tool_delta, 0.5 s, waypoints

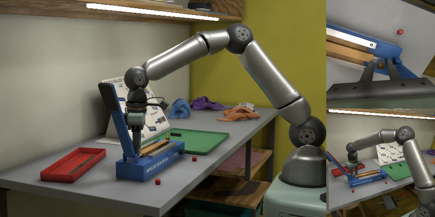R -81 359 1359, 0 100 1, -3 1 -100, 33. Camera 452, 0 17 99, 100 -1 0

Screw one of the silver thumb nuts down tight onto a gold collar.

R500500500499499490467
